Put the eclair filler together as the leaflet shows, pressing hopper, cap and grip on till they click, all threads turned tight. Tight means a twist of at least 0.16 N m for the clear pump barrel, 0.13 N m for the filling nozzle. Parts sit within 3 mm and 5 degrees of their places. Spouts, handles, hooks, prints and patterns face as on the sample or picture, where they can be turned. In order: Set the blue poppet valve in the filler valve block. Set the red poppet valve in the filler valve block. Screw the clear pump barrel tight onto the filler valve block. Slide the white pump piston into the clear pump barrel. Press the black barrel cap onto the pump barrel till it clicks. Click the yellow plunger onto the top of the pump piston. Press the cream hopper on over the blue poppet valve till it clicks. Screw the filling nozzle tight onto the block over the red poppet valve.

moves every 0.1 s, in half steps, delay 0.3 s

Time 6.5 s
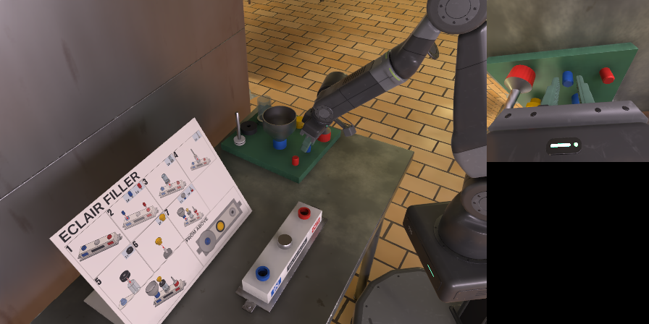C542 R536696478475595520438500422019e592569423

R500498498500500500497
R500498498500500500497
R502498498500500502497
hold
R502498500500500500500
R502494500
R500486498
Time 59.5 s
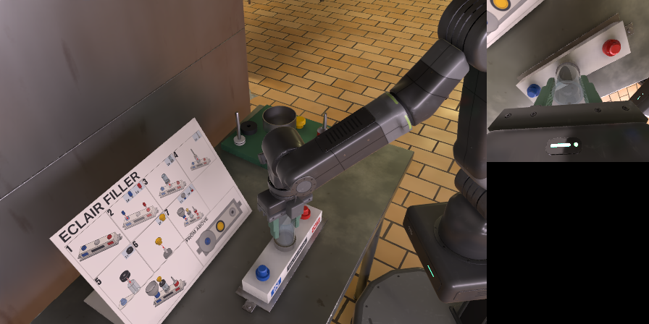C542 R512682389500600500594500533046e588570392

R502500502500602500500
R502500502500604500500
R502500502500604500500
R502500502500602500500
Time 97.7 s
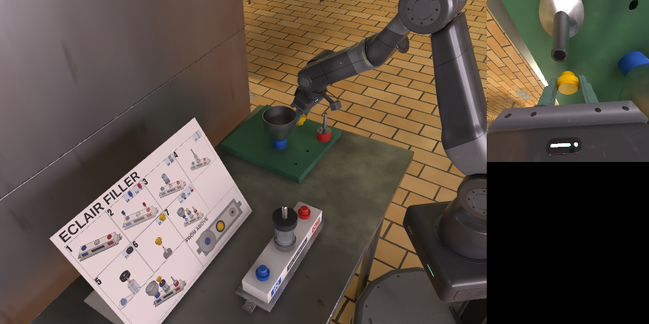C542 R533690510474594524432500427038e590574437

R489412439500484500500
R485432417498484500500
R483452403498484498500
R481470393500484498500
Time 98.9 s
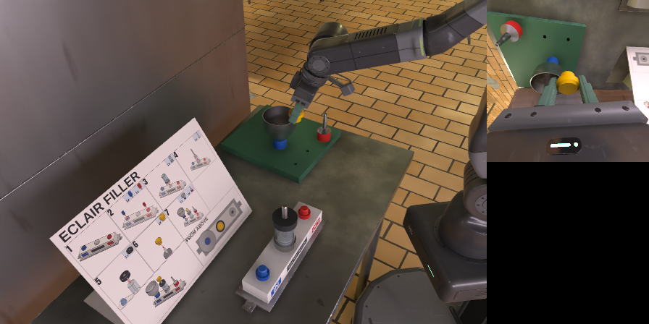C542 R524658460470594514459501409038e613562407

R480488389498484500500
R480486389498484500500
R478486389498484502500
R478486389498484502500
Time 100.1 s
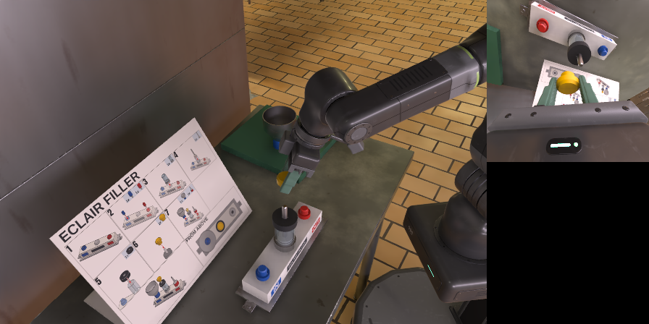C542 R511652393466594504489501401038e616562398

hold
hold
hold
hold
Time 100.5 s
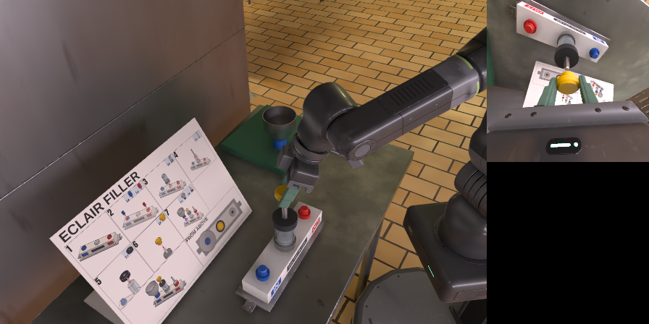C542 R511655389466594504490501401038e614562397

R502500502
R502500504
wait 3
R500506500500500502500
R500512500
R500518500
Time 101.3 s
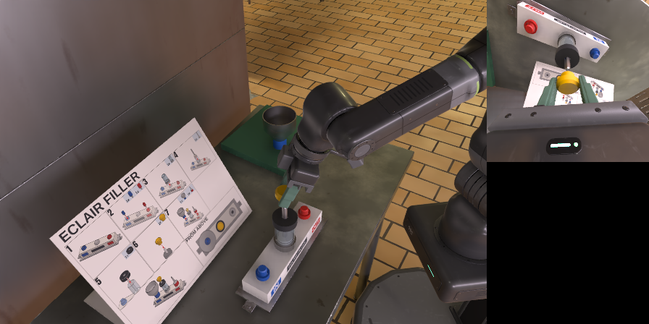C542 R511655390466594504490501401038e614562397

R502522500
R500522500498500502500
R500518500
R502514502
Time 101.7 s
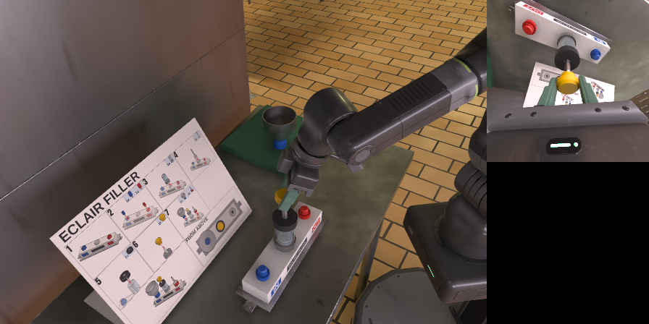C542 R511659390465594504490501401038e613562397

R502512502
hold
hold
R500502500
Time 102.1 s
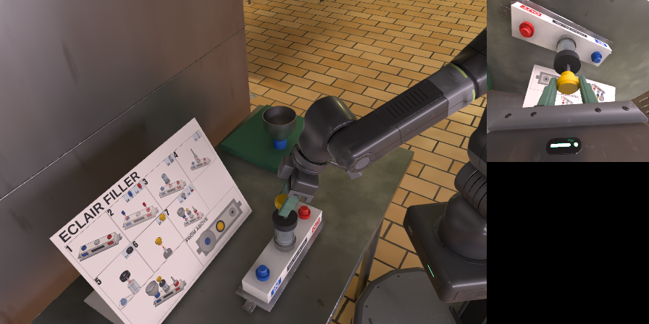C542 R511662390464593503490500401038e612562396

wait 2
R500508500
R498516500
R498524500
R498534502
R496540502
R496544502
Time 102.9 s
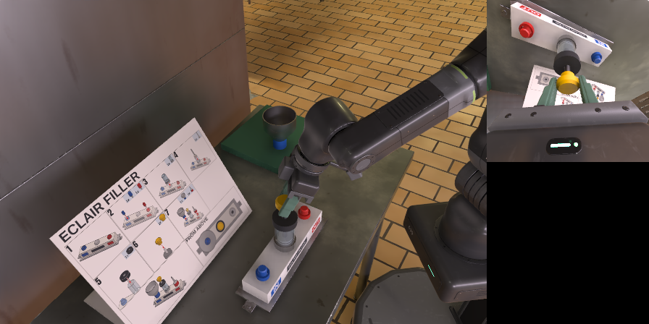C542 R511662390463593503490500401038e611562396

hold
R498536502
R498534502
hold
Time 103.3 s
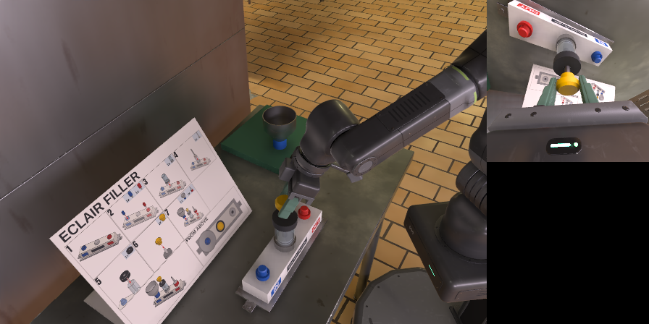C542 R510664390462592503490499401039e610562396

R498530502
R500524502
R500516502
R502510502
R504504502
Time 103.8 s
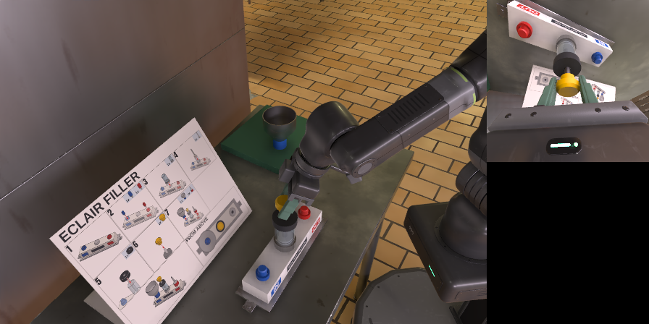C542 R510664390462593503490499401038e611562396

R504502502
hold
R502502500
hold
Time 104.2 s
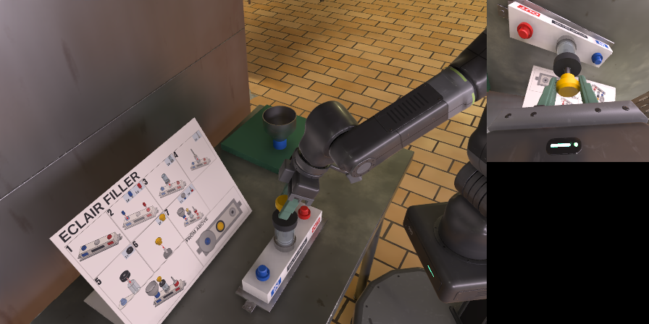C542 R511664390463593503490499401038e611562396

R502502500502500498517
hold
R502502502500500498500
hold
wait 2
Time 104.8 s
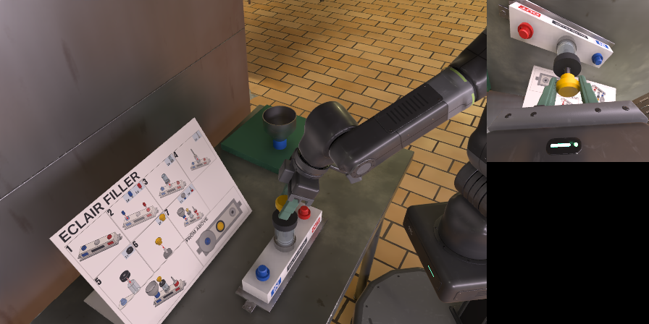C542 R511664390463593504490500401038e611562396

hold
hold
R500490500500500500540
R500476500500500500540
R502454502500500500540
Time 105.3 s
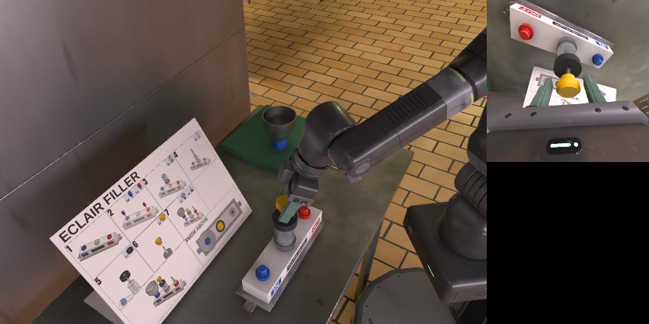C542 R511664390464593504490500401055e611562396

R503438510500502500540
R504440542500506500540
R505454578500512498538
R507476600500516498500
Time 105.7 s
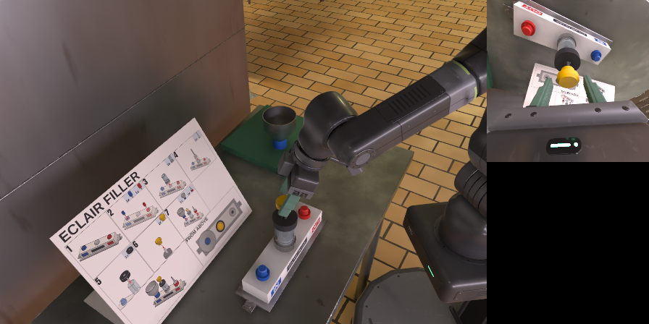C542 R511655391464593504489500401072e615562397

R506496608500518498500
R506510610500518500500
R506514610500518500500
R508516608500518498500
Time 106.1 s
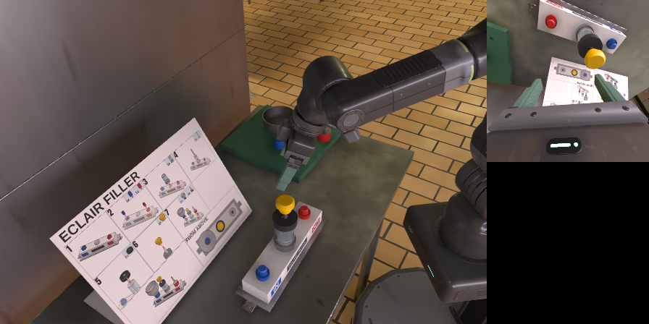C542 R512650410466594507479500402095e617561400

R506516608502518498500
R506516608502518500500
R506516608502518500500
R508516610502518500500
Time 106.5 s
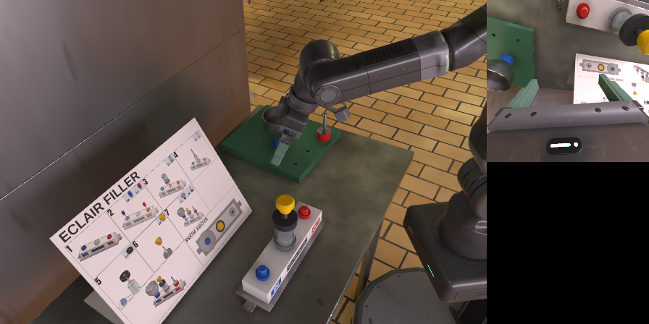C542 R513653433468594511466499406110e613562403

R508516610502518500500
R506516608502518502500
R505518606502518502500
R507520602502518500500
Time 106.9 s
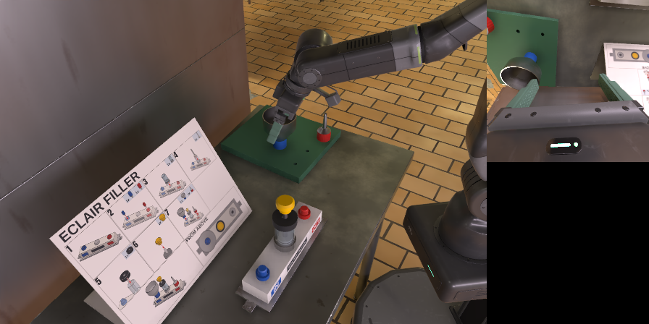C542 R514656457470594515454500411110e606563409

R506520592502516500500
R505522574502512502500
R505524556502508502500
R503522532
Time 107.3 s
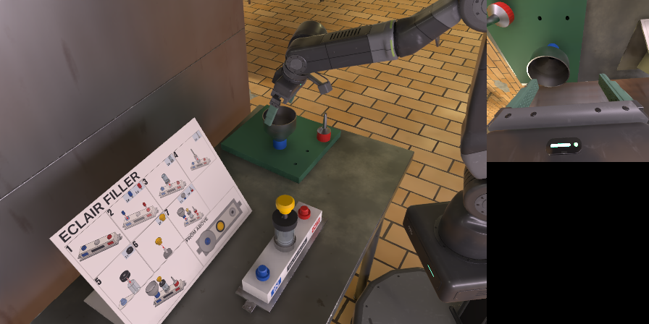C542 R515661479472594519443500418110e598566417

R501516514500502500500
R502508502
hold
hold
